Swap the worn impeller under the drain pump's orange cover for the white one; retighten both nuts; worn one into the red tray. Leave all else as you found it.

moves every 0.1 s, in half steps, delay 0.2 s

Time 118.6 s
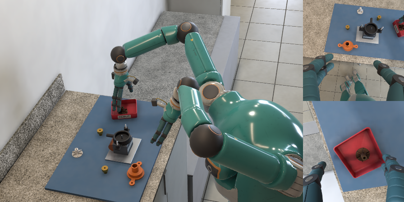C538 R456823668500600500459500409126t500427646i512574647m488574647e528748678 L496786570456589510522500597092t500555645i512446647m488446647e530725491

R458462440t500509499i500489499m500490499 L540442437496490479500
R446466421t500506499i500490499m500489499 L549430422496486475500
R440472411t500505500i500489500m500489500 L554428411497482473500e541474440
R437478407t500506500i500488500m500488500 L557428406497480473500e547476432
R438482410t500507500i500488500m500487500 L560430401498478476500e549482433
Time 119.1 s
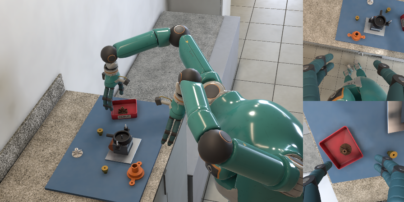C538 R446814653500600500459500409095t500442645i512555646m488554646e519750676 L506772555471596504514500599092t500555645i512446647m488446647e535721480

R438488410t500508500i500488500m500488500e418520454 L559438395499476477500e552490428
R436490409t500508500i500488500m500488500 L560440394500474479500
R437490407t500509500i500488500m500488500 L561444392500474484500
R439504408t500509500i500488500m500488500 L561456387500472484500
R438506410t500509500i500488500m500488500 L561464387501470487500e579508425
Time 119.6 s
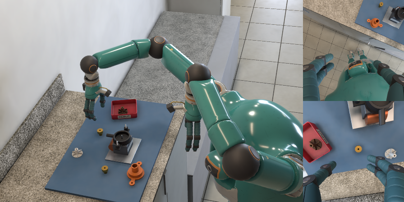C538 R429810629500600500459500409068t500452646i512537647m488537647e497755664 L522754528490600500492499600092t500555645i512446647m488446647e550717461

R438514410t500511500i500488500m500489500 L558472388500470491500
R445524418t500512500i500495500m500495500 L554480400501474494500
R455536433t500512500i500495500m500496500 L545488415500478496500
R467540456t500512500 L534494436499482497500
R482538479t500504499i500495499m500495499 L523496455498488499500
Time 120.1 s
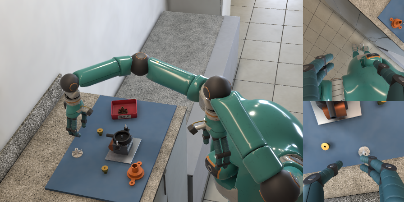C538 R413814605500600500459500409037t500468646i512523647m488522647e479761644 L537746499499600501467499594092t500555645i512446647m488446647e570720441

R492526493t500513495i500488496m500487496 L514498476498494499500
R498512499t500503499i500498499m500498499 L505500491
Rt500511497i500494498m500494498
R500500500t500498502i500506502m500506502
Rt500497502
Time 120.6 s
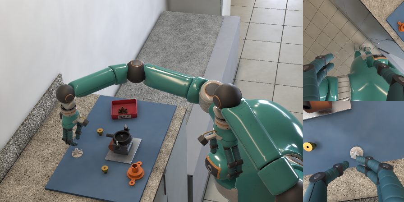C538 R409821601500600500459500409016t500481643i512514645m488514645e474765637 L542745490499600500460500592092t500555645i512446647m488446647e578724435

R500508496500494500500i500503502m500503502
R501522489500484500500t500503499i500496499m500497499
R501534487500484500500t500502500i500499500m500499500e497508494
R500536491500490500500t500505499i500496499m500496499e497508496
R500530496t500511496i500491497m500491497
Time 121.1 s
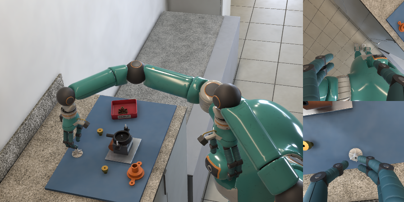C538 R410824599500600500465500406018t500481644i512516646m488516646e474766637 L542745490499600500460500592092t500555645i512446647m488446647e578724435

R500530500t500500501i500499500m500499500
R500518500t500496502i500504501m500504501
Rt500493503i500506502m500506502
Rt500497501 L501500498
hold
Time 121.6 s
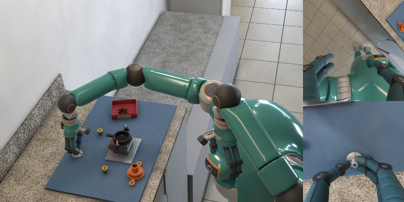C538 R410831598500600500468500405014t500484645i512515646m488515646e474768637 L542745490499600500460500592092t500555645i512446647m488446647e578724435

hold
Rt500505500i500496500m500496500
hold
Rt500505500i500496500m500496500
Rt500505500i500496500m500496500
Rt500505500i500496500m500496500
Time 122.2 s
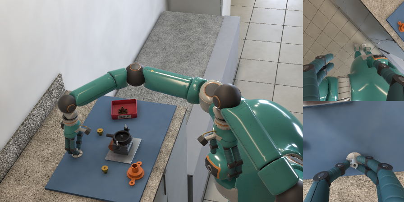C538 R410831598500600500468500405012t500485645i512514646m488514646e474769637 L542745490499600500460500592092t500555645i512446647m488446647e578724435

Rt500505500i500496500m500496500
Rt500499500i500496500m500501500
Rt500502499i500499500m500498500
Rt500507497i500496498m500495498
Rt500510496i500495497m500493497
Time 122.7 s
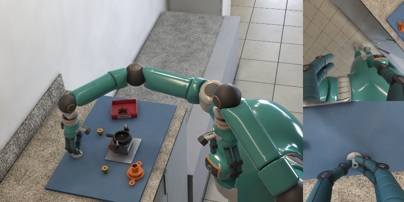C538 R410831598500600500468500405004t500490646i512510647m488511647e474768637 L542745490499600500460500592092t500555645i512446647m488446647e578724435

R500490500
R502470501i500495498m500493497
R511444501500502500500m500492497
R529424502500504500500
R551418503500504500500
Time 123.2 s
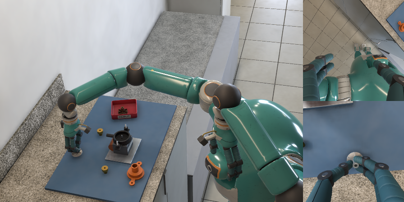C538 R410828598500600500468500405001t500492645i512508645m488511646e474767637 L542746490499600500460500592092t500555645i512446647m488446647e578724435

R575428505498504499500t500508497
R591442505499506497500m500491497e546462560
R599456508501506498500t500509495i500495498m500490496
R606468507501506498500t500510495m500489496
R609478506498506499500
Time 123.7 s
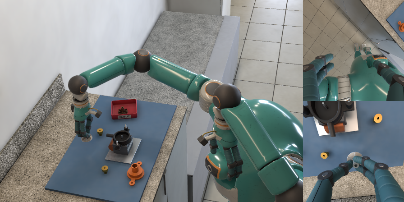C538 R425809600499600500464500407000t500492645i512507645m488511646e482758648 L542746490499600500460500592092t500555645i512446647m488446647e578724435

R603490508i500495498
R590500507499504497500m500488495
R567512503
R537520500
R515520502
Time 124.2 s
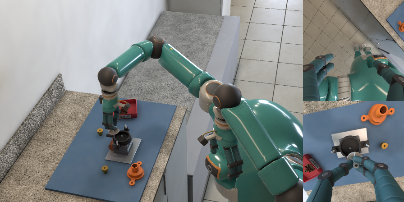C538 R453804602499600500460500408000t500493644i512507645m488511647e496753662 L542745490499600500460500592092t500555645i512446647m488446647e578724435

R504512500
R500502500500502500500
hold
hold
R498506499
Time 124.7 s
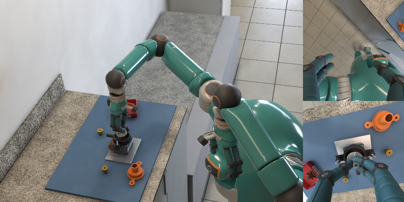C538 R458807602500600500459500409000t500493644i512507645m488511647e499753665 L542745490499600500460500592092t500555645i512446647m488446647e578724435

R498512499
R498514499
R500514500
R500514500
R500512500
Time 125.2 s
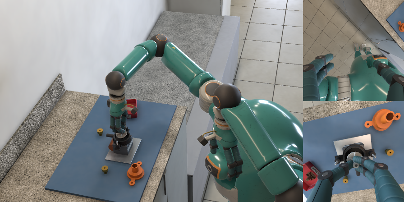C538 R458809602500600500458500409000t500493644i512507645m488511647e498753665 L542745490499600500460500592092t500555645i512446647m488446647e578724435

R502512501t500509496i500496499m500488495
R502518501
R503522504
R503526504
R501528503
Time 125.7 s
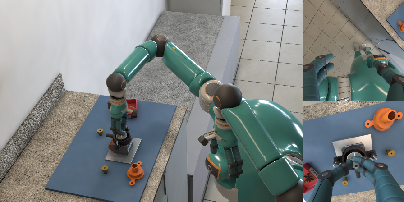C538 R458811602499600500459499409000t500493644i512506645m488511646e498754665 L542745490499600500460500592092t500555645i512446647m488446647e578724435

R501530503
R501532503
R501534503
R501532503i500498500m500488495
R501534503t500510495i500497499m500492497
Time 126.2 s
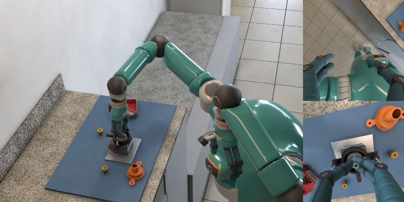C538 R458815602499600499459499409000t500493644i512506645m488510646e499754665 L542746490499600500460500592092t500555645i512446647m488446647e578724435

R501534503
hold
hold
hold
R502526505t500509497i500499501m500495500
